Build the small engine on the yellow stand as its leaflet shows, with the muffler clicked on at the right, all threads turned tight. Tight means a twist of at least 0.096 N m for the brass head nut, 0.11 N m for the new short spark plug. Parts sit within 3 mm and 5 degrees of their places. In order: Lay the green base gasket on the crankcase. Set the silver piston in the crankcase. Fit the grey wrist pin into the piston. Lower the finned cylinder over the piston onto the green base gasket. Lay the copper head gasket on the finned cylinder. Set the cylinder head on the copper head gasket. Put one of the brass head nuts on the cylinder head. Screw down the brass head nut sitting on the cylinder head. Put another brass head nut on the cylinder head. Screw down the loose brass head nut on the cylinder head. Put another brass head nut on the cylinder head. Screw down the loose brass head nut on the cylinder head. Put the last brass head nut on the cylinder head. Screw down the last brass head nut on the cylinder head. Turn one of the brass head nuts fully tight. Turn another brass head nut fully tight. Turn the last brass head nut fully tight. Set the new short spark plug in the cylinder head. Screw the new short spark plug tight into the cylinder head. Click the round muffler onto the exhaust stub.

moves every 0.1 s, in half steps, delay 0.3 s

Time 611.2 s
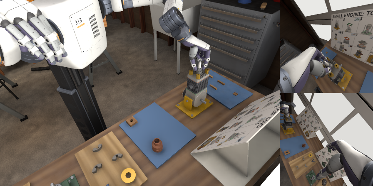C541 R440543341500600500591500458096t515488623i521606624m504606625r487607622l472604602e346533334 L550610406502598479400500490005t516467624i515438626m506457573r490460565l479461559e534560496

L500498500500516500500m500500497r500500497
L500498498500516500500m500500497r500500497l500500498
L500500498500516500500e500496516
L500500500500516500500m500500497r500499497l500500498
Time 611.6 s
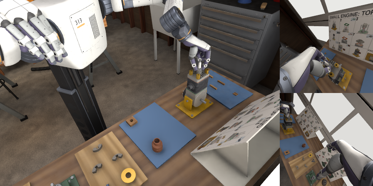C541 R440543341500600500591500458096t515488623i521606624m504606625r487607622l472604602e346533334 L550610406500598479400500499004t515467624i515439625m506456570r490460562l479460555e534560499

L500500500500516500500
L500500498500516500500m500500497r500499498l500499498
L500498498500516500500
L500498500500516500500m500499498r500499498
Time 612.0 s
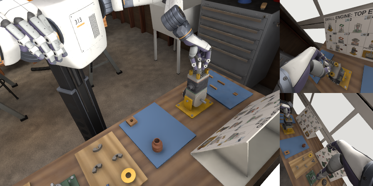C541 R440543342500600500591500458096t515488623i521606624m504606625r487607622l472604602e346533333 L550610406498598480401500510004t515466624i516439625m507456567r490459559l479460553e533559502

L500500498500516500500
L500500498500516500500t506465482m500499498r499499499l500499499
L500498500500516502500
L500498500500516502500
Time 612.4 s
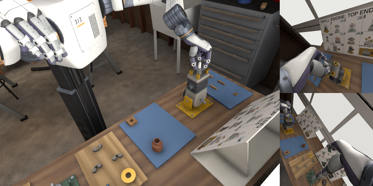C541 R440543342500600500591500458096t515488623i521606624m504606625r487607622l472604602e346533333 L550610406496598480402500522004t514466624i516439625m507456564r490458557l478459552e533560505

L500498498500516500500
L500498498498516500500
L500498498498516500500
L500498498500516500500
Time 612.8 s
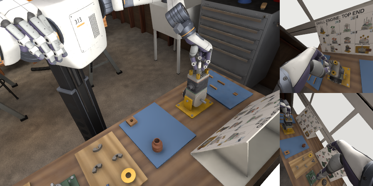C541 R440543342500600500591500458096t515488623i521606624m504606625r487607622l472604602e346533333 L550610406493598481406500534004t514466624i516439625m507455562r490458556l478458551e533560507

Re500500502 L500498498500516500500e498492508
L500498498500516500500
L500498498500516500500
L500498498500516500500
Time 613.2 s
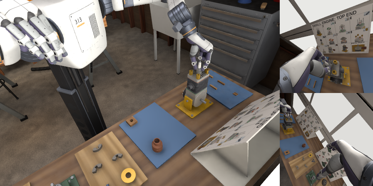C541 R440543342500600500591500458096t515488623i521606624m504606625r487607622l472604602e346533334 L550610406491598482410500544004t514467624i515439625m507455562r490458556l478458551e532560510

L500498498500514500500
hold
hold
L498498498500490500500t504469486i507532484r500499500
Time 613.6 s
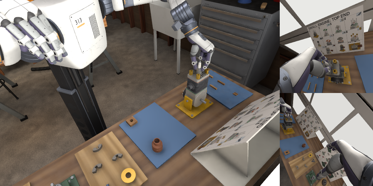C541 R440543342500600500591500458096t515488623i521606624m504606625r487607622l472604602e346533334 L550610406489598483415500553004t516467624i515439625m507455562r490458556l478458551e532560511

L498498498500482500500t501486495i502514495
L498498500500480500500t500501500i500499500r500501500
L500496500500484500500t501503500i500497500r500501500
L500494500500486500500t502504500i500496500
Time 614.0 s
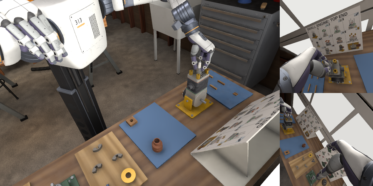C541 R440543342500600500591500458096t515488623i521606624m504606625r487607622l472604602e346533334 L550610406490598482414500551005t516467624i515439625m507455562r490457556l478458551e532560510

L500490502500488500500t501509500i500491500m500501504r500500503l500501503
Lt499508500i499493500r500501503
Lt499504500i500496500m500502508r500501507l501502506
Lm500501507
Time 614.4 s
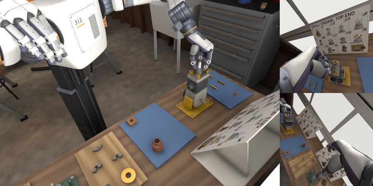C541 R440543341500600500591500458096t515488623i521606624m504606625r487607622l472604602e346533334 L550609406492598481408500540013t516473624i515433626m507455563r490458557l478459551e532559509

Lm500500506l500500503
Lr500500502l500500502
Lr500500502
Lm499500501
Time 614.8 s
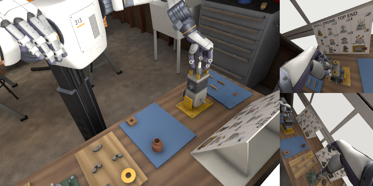C541 R440543341500600500591500458096t515488623i521606624m504606625r487607622l472604602e346533334 L550609406492598481408500539019t516477624i515429626m507457571r490459563l478461557e532559509

Lr500500501l501500501
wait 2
L500504500500496500500t500497500i500504499
L500508500500494500500t501485497i502516496m500500498r500500499l500500499
L500508500500500500500t500495499i500505499m500499500r500501500l500501500
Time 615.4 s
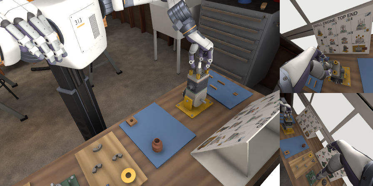C541 R440543341500600500591500458096t515488623i521606624m504606625r487607622l472604602e346533334 L551609406492598481408500539019t516477624i515429626m506457574r490459566l479461559e532559509

L500502500500508500500t501484495i502516495m500499499r500500498l500500499
L500500500500508500500t501483494i502517494m501500497r500500497l501500497
Lt500491498i501509497
Lt500493499i501508498m500500497r500500497
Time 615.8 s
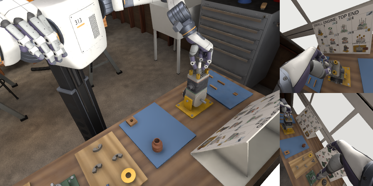C541 R440543341500600500591500458096t515488623i521606624m504606625r487607622l472604602e346533334 L551610406492598481408500539006t516469623i516438624m506456573r490460565l479461559e533560509

Lt500496499i501505499m500500497r500500497l501500498
Lt500494499i501506499m500500497l500500498
L500502500500502500500t501483494i502518493m500500497r500499497l500499498
L500504500t503470487i505529486m500500497l500499498
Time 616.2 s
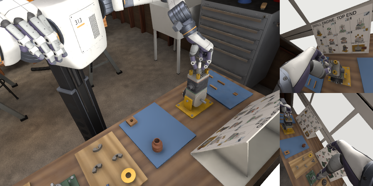C541 R440543341500600500591500458096t515488623i521606624m504606625r487607622l472604602e346533334 L551610406492598481409500541006t516468623i516438624m506456569r490460561l479461555e532560509

L500504500500502500500t503469485i506530484r500499498
L500504500500502500500t503467485i506532484m500499498r500499498l500499498
hold
L500504500500502502500i506532483m500499498
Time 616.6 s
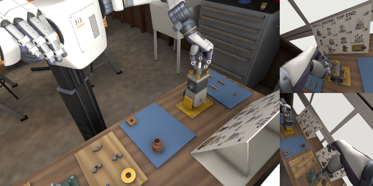C541 R440543341500600500591500458096t515488623i521606624m504606625r487607622l472604602e346533334 L550610406492598481409500542004t516467623i516440624m507456565r490459558l479460553e532560509

L500504500500508502500r499499499l500499499
L500504500500512500500
L500504500500514500500
L500504498500516500500e498494506
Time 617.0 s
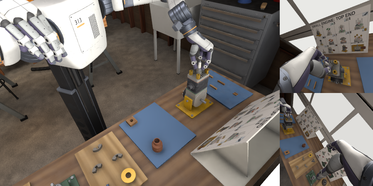C541 R440543342500600500591500458096t515488623i521606624m504606625r487607622l472604602e346533334 L551610406491598481411500545004t516467623i516440624m507455563r490458556l478458551e532560510

L500504498500518500500
L500504498500518500500
L500504498500516502500
L500504498500516500500
